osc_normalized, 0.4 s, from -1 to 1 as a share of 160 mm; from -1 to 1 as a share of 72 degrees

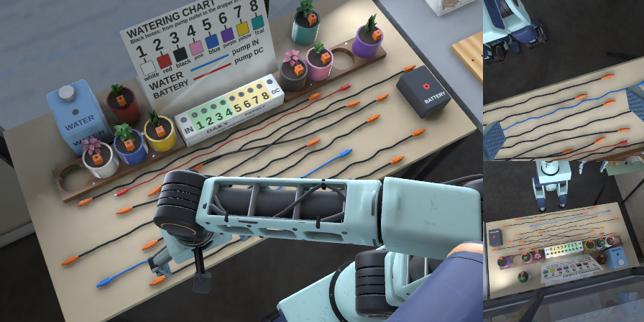R 230 256 395, -1 0 -100, 4 100 -1, 138. Base. Camera 47 268 1200, 36 -18 -92, -45 -89 -1

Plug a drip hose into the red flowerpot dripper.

[0.020, 0.025, -0.014, 0.009, 0.003, 0.021, -1.00, 0.000, 0.000, 0.000]
